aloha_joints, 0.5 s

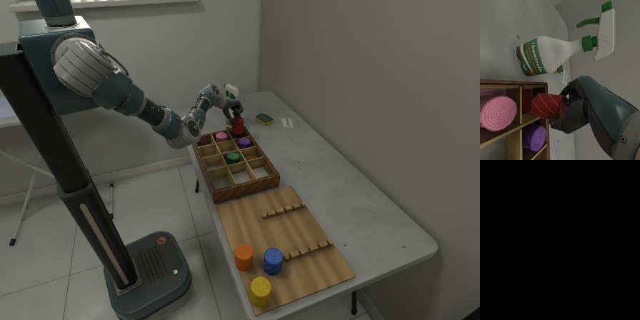R joints 37 -1 -53 67 -9 -61 11, 634 85 149, 30 -40 -86, 81 59 1, 29, tips 15 16 124, 15 76 125, 6 43 73, -10 40 65, -21 39 59. Torso joints 833. Base. Camera 47 -879 815, 41 66 -63, 85 -53 0
[0.649, -0.022, -0.930, 1.174, -0.150, -1.067, 0.199, 0.30, 0.015, 0.016, 0.124, 0.015, 0.076, 0.125, 0.006, 0.043, 0.073, -0.010, 0.040, 0.065, -0.021, 0.039, 0.059, 0.833, 0.000, 0.000, 0.000]

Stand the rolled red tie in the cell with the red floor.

[0.675, -0.023, -0.978, 1.132, -0.131, -1.042, 0.241, 0.28, 0.015, 0.018, 0.124, 0.015, 0.075, 0.125, 0.006, 0.043, 0.073, -0.010, 0.040, 0.065, -0.021, 0.039, 0.059, 0.832, 0.000, 0.000, 0.000]
